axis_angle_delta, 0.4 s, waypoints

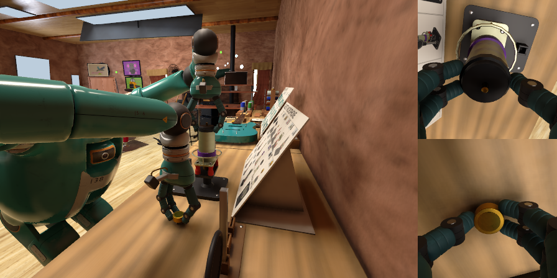R 487 -170 25, 0 0 -100, -94 35 0, 22, tips 0 -20 145, 12 19 146, -12 19 146. L 510 15 207, 0 0 -100, -99 -10 0, 43, tips 0 29 145, 12 -31 146, -12 -30 146. Base. Camera 657 -566 328, -22 94 -26, 97 23 -1

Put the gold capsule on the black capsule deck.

right position: 0.0 0.0 0.0; gripper: 0.7; thumb: 0.0 0.7 -0.2; index: 0.0 -0.5 -0.2; middle: 0.0 -0.5 -0.2
left position: 0.0 0.1 -0.2; rotation: 0.00 0.00 -1.00 51.5; gripper: 2.8; thumb: 0.0 -1.8 -0.5; index: 0.0 1.3 -0.3; middle: 0.0 1.4 -0.4
base: 0.0 0.0 0.0
